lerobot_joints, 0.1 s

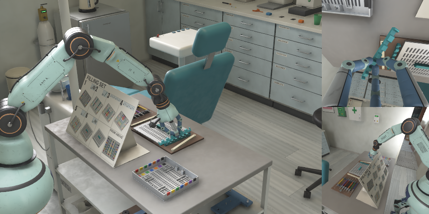R joints 23 37 90 5 27 -91, 584 -246 99, 32 -13 -94, 43 90 2, 9, tips 0 -15 146, 10 6 144, -10 6 144. Torso joints 305. Base. Camera -466 -1467 1015, 56 70 -44, 77 -63 -3
{"j1.pos": 22.7, "j2.pos": 37.5, "j3.pos": 90.2, "j4.pos": 5.2, "j5.pos": 27.0, "j6.pos": -91.0, "grip.pos": 6, "thumb_x.pos": 0.0, "thumb_y.pos": -15.0, "thumb_z.pos": 145.9, "index_x.pos": 10.0, "index_y.pos": 5.5, "index_z.pos": 143.9, "middle_x.pos": -9.7, "middle_y.pos": 5.7, "middle_z.pos": 144.1, "t1.pos": 304.9, "forward.pos": 0.0, "left.pos": 0.0, "turn_left.pos": 0.0}

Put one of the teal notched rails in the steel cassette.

{"j1.pos": 27.3, "j2.pos": 36.9, "j3.pos": 90.7, "j4.pos": 5.5, "j5.pos": 30.8, "j6.pos": -102.8, "grip.pos": 0, "thumb_x.pos": 0.0, "thumb_y.pos": -8.3, "thumb_z.pos": 142.5, "index_x.pos": 6.0, "index_y.pos": 0.5, "index_z.pos": 141.9, "middle_x.pos": -5.8, "middle_y.pos": 1.2, "middle_z.pos": 141.4, "t1.pos": 304.9, "forward.pos": 0.0, "left.pos": 0.2, "turn_left.pos": 0.0}
